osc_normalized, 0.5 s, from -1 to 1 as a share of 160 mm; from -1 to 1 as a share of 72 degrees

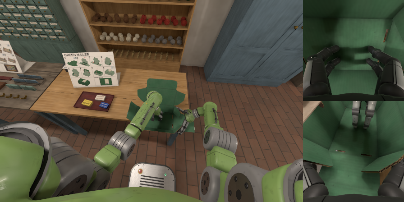R 483 -130 19, -10 75 -65, 99 17 4, 126, tips 18 -101 127, 18 103 128, -18 102 129, -18 -102 129. L 491 36 18, 0 0 -100, 1 100 0, 70, tips 18 43 146, 18 -43 147, -18 -43 146, -18 43 147. Base. Camera 103 7 804, 56 7 -82, 12 -99 0

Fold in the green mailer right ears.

[-0.088, 0.088, -0.047, 0.005, -0.066, -0.102, -1.00, 0.000, 0.000, 0.000, 0.000, 0.000, 0.000, 0.000, 0.000, 0.000, 0.000, 0.000, 0.000, 0.000, 0.000, 0.000, 0.000, 0.000, 0.000, -0.15, 0.000, 0.000, 0.000, 0.000, 0.000, 0.000, 0.000, 0.000, 0.000, 0.000, 0.000, 0.000, 0.000, 0.000, 0.000]
